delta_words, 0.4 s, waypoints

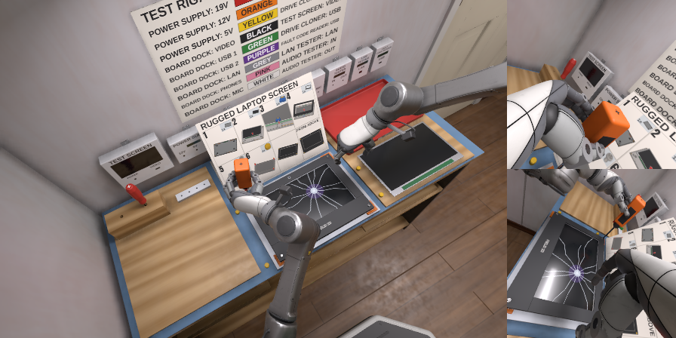R 225 763 497, 12 99 6, -98 13 -18, 46, tips 12 8 133, 17 93 134, 6 47 80, -11 43 71. L -106 726 431, -12 33 94, 99 0 13, 35, tips 14 -24 134, 26 -75 135, 7 -76 135, -11 -77 131. Base. Camera 1726, -9 85 53, 99 10 0

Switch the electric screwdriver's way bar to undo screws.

R left 1 tipaway 0 open 1t500500501i500500500m500500500r500500500 L left 1 down 8 away 1 tipnear 1 close 15t501457482i496524492m499514496r499507498
